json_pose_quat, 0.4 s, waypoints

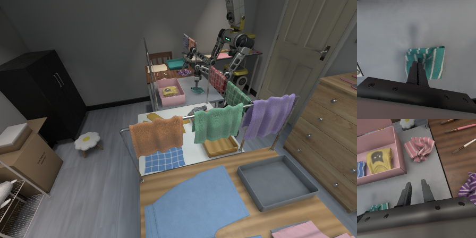R 522 -174 960, 57 0 -82, -1 -100 -1, 26. L 449 98 845, 5 1 -100, -31 -95 -2, 2. Base. Camera 883 1452 1583, -12 -76 -64, -98 21 -6
{"right": {"position": [0.522, -0.174, 0.960], "rotation": [0.001, -0.954, 0.005, -0.300], "gripper": 0.026}, "left": {"position": [0.449, 0.098, 0.845], "rotation": [0.008, -0.987, 0.157, -0.023], "gripper": 0.002}, "base": [0.000, 0.000, 0.000]}

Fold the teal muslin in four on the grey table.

{"right": {"rotation": [0.002, -0.954, 0.004, -0.299]}, "left": {"position": [0.460, 0.113, 0.828], "rotation": [0.005, -0.999, 0.043, -0.031], "gripper": 0.004}}
